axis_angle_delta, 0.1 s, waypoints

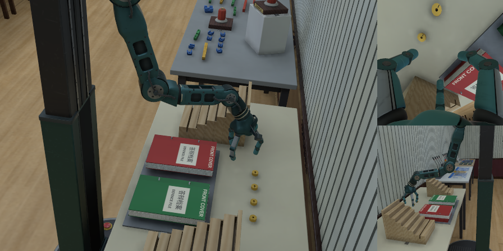R 473 133 847, 0 0 -100, -99 -12 0, 91, tips 0 -59 153, 43 25 153, -45 26 153. Base. Camera 445 -1264 1900, -10 82 -57, 99 16 6

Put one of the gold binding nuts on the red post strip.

position: 0.0 0.0 0.0; rotation: 0.69 0.14 -0.72 0.1; gripper: 6.7; thumb: 0.0 1.1 0.0; index: -1.3 -0.8 0.0; middle: 1.3 -0.8 0.0
base: 0.0 0.0 0.0
